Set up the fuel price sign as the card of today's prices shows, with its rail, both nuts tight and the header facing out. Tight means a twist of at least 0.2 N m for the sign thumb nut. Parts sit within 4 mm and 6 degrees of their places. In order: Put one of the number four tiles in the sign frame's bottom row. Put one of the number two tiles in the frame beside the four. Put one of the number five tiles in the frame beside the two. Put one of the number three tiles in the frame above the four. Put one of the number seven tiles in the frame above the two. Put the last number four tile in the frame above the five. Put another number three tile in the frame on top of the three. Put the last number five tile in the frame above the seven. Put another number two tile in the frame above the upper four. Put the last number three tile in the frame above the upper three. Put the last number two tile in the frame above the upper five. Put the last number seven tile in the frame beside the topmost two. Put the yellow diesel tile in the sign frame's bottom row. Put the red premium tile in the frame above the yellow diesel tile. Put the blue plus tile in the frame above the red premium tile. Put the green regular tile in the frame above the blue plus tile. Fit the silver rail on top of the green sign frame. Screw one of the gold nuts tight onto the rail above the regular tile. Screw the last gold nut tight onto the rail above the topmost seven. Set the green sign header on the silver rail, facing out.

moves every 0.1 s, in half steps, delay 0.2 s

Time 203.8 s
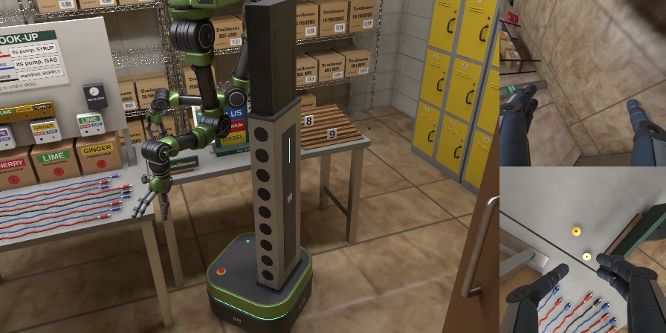C529 R371715713495600500583504445040t500471645i512528646m488528647e474663709 L400711544468581450543559569126t500575645i512426647m488426647e455666632

hold
hold
hold
hold
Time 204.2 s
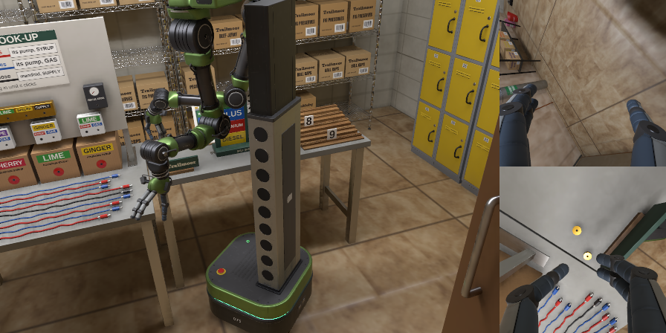C529 R370715713495600500583504445040t500471645i512528646m488528647e474663709 L400711544469581450543559569126t500575645i512426647m488426647e455666632

hold
R496512499502496501500
R490526499504490501500
R480552499507480501500
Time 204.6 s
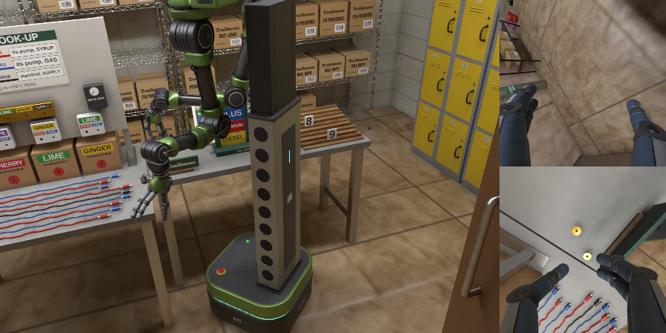C529 R370715713495600500583504445040t500471645i512528646m488528647e474663709 L400711544469581450543559569126t500575645i512426647m488426647e455666632

R472572499509470502500
R467590493509464502500
R467596483507460501500
R478580455498462496500
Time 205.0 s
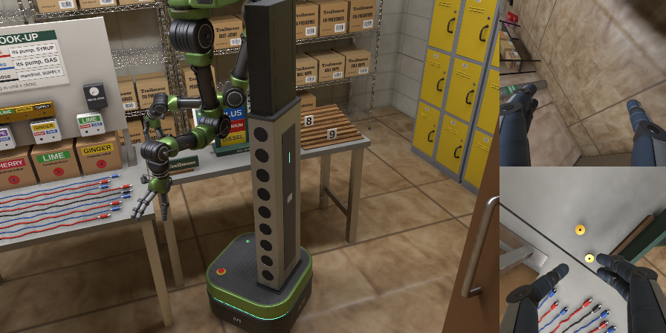C529 R367722712495600503588506453040t500471645i512528646m488528647e472663709 L400711544469581450543559569126t500575645i512426647m488426647e455666632

R492560433492468491500
R501544432491480489500
R505538451494488492500
R505526475
